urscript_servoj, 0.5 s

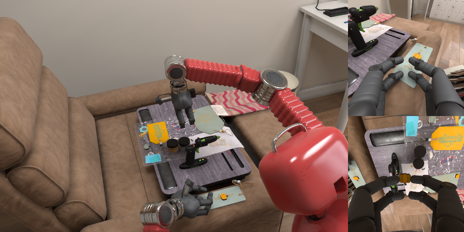R joints 147 36 -94 69 103 -111 83, 701 -296 255, -7 -7 -100, 65 -76 1, 19, tips 18 -19 131, 18 16 131, -18 12 129, -18 -11 129. L joints 85 19 -46 107 94 -75 55, 534 -103 125, -23 -84 -50, -96 27 -1, 9, tips 18 13 146, 18 -13 147, -18 -13 146, -18 13 147. Torso joints 7. Camera 237 512 990, 43 -67 -60, -87 -49 -7
servoj([2.5689, 0.6346, -1.6392, 1.2014, 1.7930, -1.9455, 1.4419]) # right
rq_move(217) # right
set_thumb([0.018, -0.019, 0.131]) # right
set_index([0.018, 0.016, 0.131]) # right
set_middle([-0.018, 0.012, 0.129]) # right
set_ring([-0.018, -0.011, 0.129]) # right
servoj([1.4788, 0.3253, -0.8009, 1.8748, 1.6365, -1.3048, 0.9563]) # left
rq_move(236) # left
set_thumb([0.018, 0.013, 0.146]) # left
set_index([0.018, -0.013, 0.147]) # left
set_middle([-0.018, -0.013, 0.146]) # left
set_ring([-0.018, 0.013, 0.147]) # left
set_torso([0.007])

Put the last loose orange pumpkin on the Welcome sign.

servoj([2.6112, 0.7872, -1.5767, 1.7060, 1.9559, -1.9324, 1.8102]) # right
rq_move(246) # right
set_thumb([0.018, -0.015, 0.129]) # right
set_index([0.018, 0.011, 0.128]) # right
servoj([1.4785, 0.3257, -0.8030, 1.8750, 1.6333, -1.3068, 0.9561]) # left
set_ring([-0.018, 0.014, 0.148]) # left
set_torso([0.006])
